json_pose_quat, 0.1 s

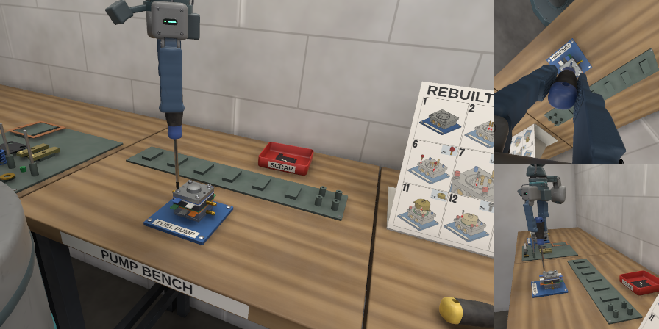R 402 -115 225, 1 1 -100, 81 58 1, 31. Base. Camera -52 -417 372, 85 30 -43, 36 -93 7
{"arm": {"position": [0.402, -0.115, 0.225], "rotation": [0.000, 0.457, 0.889, 0.006], "gripper": 0.031}, "base": [0.000, 0.000, 0.000]}

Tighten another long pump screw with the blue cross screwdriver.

{"arm": {"position": [0.394, -0.114, 0.225], "rotation": [-0.002, 0.198, 0.980, 0.006], "gripper": 0.023}}
